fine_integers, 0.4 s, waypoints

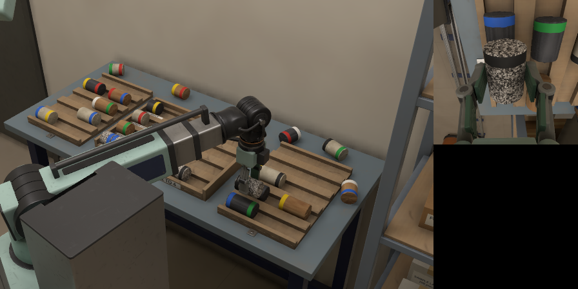R -150 -513 92, -1 0 -100, 12 -99 0, 47. Base. Camera -827 426 1082, 52 -61 -60, -76 -65 1
-15034,-51316,9169,-31343,-1940,131,4658,0,0,0

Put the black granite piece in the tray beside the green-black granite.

2930,-50284,7363,-31390,-1808,-39,3474,-11,1,0
